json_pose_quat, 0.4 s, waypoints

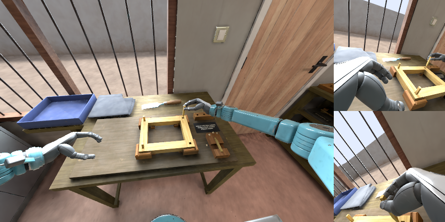R 611 -193 152, 7 96 -27, 100 -7 0, 4, tips 16 36 124, 21 56 125, 5 55 126. L 407 230 180, -4 -82 -58, -100 5 0, 56, tips 15 -11 124, 21 -82 126, 4 -82 126. Base. Head -9 43. Camera 148 -12 575, 72 -11 -68, -15 -99 0
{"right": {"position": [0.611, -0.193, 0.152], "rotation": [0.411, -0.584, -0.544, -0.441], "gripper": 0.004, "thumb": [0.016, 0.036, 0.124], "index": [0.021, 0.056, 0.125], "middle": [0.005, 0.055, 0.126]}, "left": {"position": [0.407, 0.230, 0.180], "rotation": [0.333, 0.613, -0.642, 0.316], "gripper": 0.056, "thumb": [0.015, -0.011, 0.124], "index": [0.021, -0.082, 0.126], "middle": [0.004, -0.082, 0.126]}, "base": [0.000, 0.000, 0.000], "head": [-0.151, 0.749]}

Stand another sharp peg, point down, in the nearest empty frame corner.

{"right": {"position": [0.611, -0.192, 0.147], "rotation": [0.412, -0.581, -0.548, -0.439], "gripper": 0.000, "thumb": [0.017, 0.057, 0.116], "index": [0.020, 0.044, 0.120], "middle": [0.005, 0.045, 0.121]}, "left": {"index": [0.021, -0.083, 0.126], "middle": [0.004, -0.083, 0.126]}}
